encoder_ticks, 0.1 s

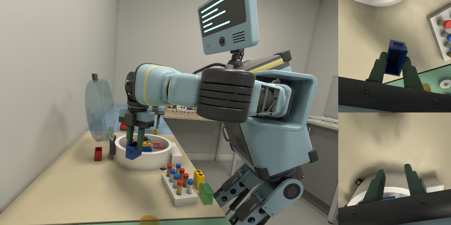R joints 113 40 -89 110 -94 89 150, 471 -166 108, 0 0 -100, -99 -17 0, 37. L joints 120 49 -91 105 91 -90 -60, 504 249 145, 1 0 -100, -90 43 -1, 29. Torso joints 395. Base. Camera 415 819 366, -3 -99 -17, -99 1 10
3329,2507,1037,3302,975,3064,3758,37,3408,2610,1011,3244,3081,1026,1370,29,395,0,0,2048

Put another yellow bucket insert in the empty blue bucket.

3312,2620,1039,3332,964,3051,3674,37,3416,2530,1024,3259,3098,1009,1333,24,395,0,0,2048
